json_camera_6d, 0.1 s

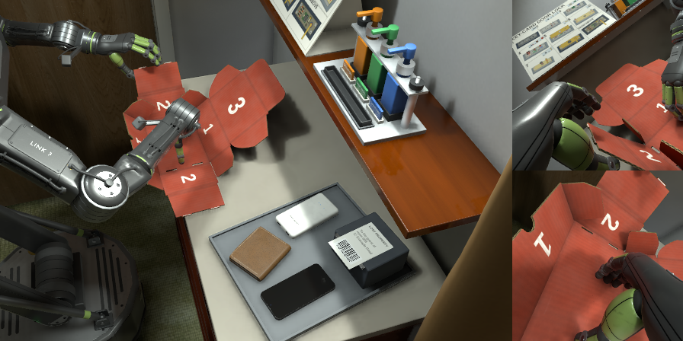R -205 -65 1389, -3 68 73, -17 -72 67, 81, tips 15 -2 124, 21 93 125, 4 94 124, -12 95 122, -27 96 107. L -303 -279 1421, 64 57 51, -76 40 51, 71, tips 16 -4 124, 21 -89 126, 4 -90 125, -12 -90 122, -27 -91 108. Base. Camera 1781, 1 -69 -72
{"right": {"position": [-0.205, -0.065, 1.389], "rotation": [-0.985, 0.109, -0.137, -0.173, -0.721, 0.671], "gripper": 0.081, "thumb": [0.015, -0.002, 0.124], "index": [0.021, 0.093, 0.125], "middle": [0.004, 0.094, 0.124], "ring": [-0.012, 0.095, 0.122], "little": [-0.027, 0.096, 0.107]}, "left": {"position": [-0.303, -0.279, 1.421], "rotation": [-0.084, 0.718, -0.691, -0.761, 0.401, 0.509], "gripper": 0.071, "thumb": [0.016, -0.004, 0.124], "index": [0.021, -0.089, 0.126], "middle": [0.004, -0.090, 0.125], "ring": [-0.012, -0.090, 0.122], "little": [-0.027, -0.091, 0.108]}, "base": [0.000, 0.000, 0.000]}

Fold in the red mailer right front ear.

{"right": {"position": [-0.207, -0.054, 1.395], "rotation": [-0.984, 0.102, -0.143, -0.173, -0.710, 0.683], "gripper": 0.078, "thumb": [0.015, 0.001, 0.124], "index": [0.021, 0.093, 0.126], "middle": [0.004, 0.094, 0.125], "ring": [-0.012, 0.095, 0.122], "little": [-0.027, 0.096, 0.107]}, "left": {"position": [-0.337, -0.274, 1.429], "rotation": [-0.089, 0.720, -0.688, -0.794, 0.366, 0.486], "gripper": 0.070, "thumb": [0.015, -0.004, 0.125], "index": [0.021, -0.089, 0.126], "middle": [0.004, -0.090, 0.125], "ring": [-0.012, -0.090, 0.122], "little": [-0.027, -0.092, 0.109]}, "base": [0.000, 0.000, 0.000]}
